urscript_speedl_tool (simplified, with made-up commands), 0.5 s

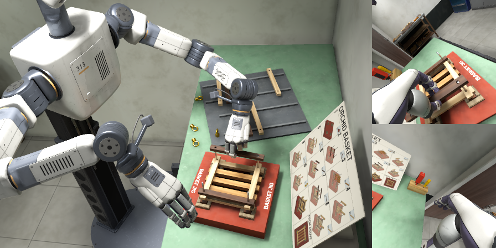R -132 770 511, 0 100 0, 87 0 -50, 96, tips 15 -12 123, 21 106 124, 4 106 125, -13 107 122, -28 104 102. L 39 1037 896, 0 100 -2, 35 2 94, 14, tips 15 -34 124, 24 -62 125, 7 -62 125, -10 -43 56, -22 -42 51. Base. Camera 1198, -9 70 71, 99 12 0

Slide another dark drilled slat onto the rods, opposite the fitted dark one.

right: speedl(in_tool([0.000, 0.000, 0.000, 0.00, 0.00, 0.00]), a=5)
right: rq_move(0)
right: set_thumb([0.000, 0.000, 0.000])
right: set_index([0.000, 0.000, 0.000])
right: set_middle([0.000, 0.000, 0.000])
right: set_ring([0.000, 0.000, 0.000])
right: set_little([0.000, 0.000, 0.000])
left: speedl(in_tool([0.000, 0.001, 0.068, 0.00, 0.00, 0.00]), a=5)
left: rq_move(255)
left: set_thumb([0.000, 0.000, 0.000])
left: set_index([0.000, 0.000, 0.000])
left: set_middle([0.000, 0.000, 0.000])
left: set_ring([0.000, 0.000, 0.000])
left: set_little([0.000, 0.000, 0.000])
set_base([0.000, 0.000, 0.000])
